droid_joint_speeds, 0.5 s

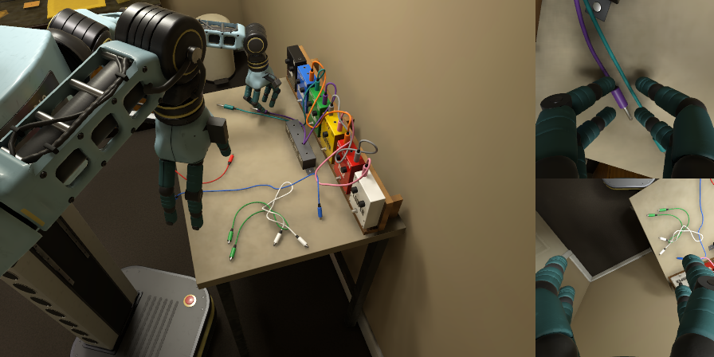R joints 123 21 -92 92 121 -98 -18, 411 -31 445, 0 0 -100, 0 100 0, 112, tips 19 -66 131, 19 66 131, -19 66 131, -19 -66 131. L joints -25 62 19 82 70 -76 36, 336 583 55, 7 -4 -100, -60 -80 -1, 19, tips 19 18 131, 19 -17 131, -19 -18 131, -19 19 130. Torso joints 757. Base. Camera 604 -349 888, -17 60 -78, 97 23 -4

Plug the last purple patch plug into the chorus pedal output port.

[0.00, 0.00, 0.00, 0.00, 0.00, 0.00, 0.00, 0.00, 0.000, 0.000, 0.000, 0.000, 0.000, 0.000, 0.000, 0.000, 0.000, 0.000, 0.000, 0.000, 0.03, 0.00, -0.02, -0.01, -0.01, -0.02, 0.11, 0.79, 0.000, 0.000, 0.000, 0.000, 0.000, 0.000, 0.000, 0.000, 0.000, 0.000, 0.000, 0.000, 0.000, 0.000, 0.000, 0.000]
